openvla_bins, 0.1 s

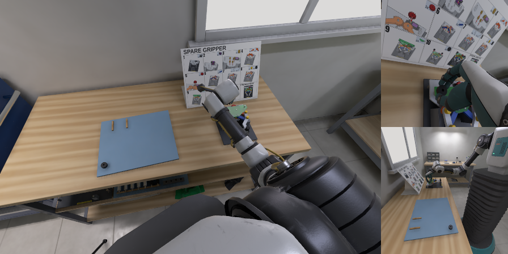R 145 -95 823, -2 59 80, 31 -76 57, 18, tips 18 31 124, 24 63 125, 7 64 125, -10 42 56, -22 42 51. Base. Head -31 53. Camera 1493, 0 -59 -80

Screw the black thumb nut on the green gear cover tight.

128 128 128 129 154 163 7 128 128 128 128 128 128 128 128 128 128 128 128 128 128 128 128 128 128 128 128
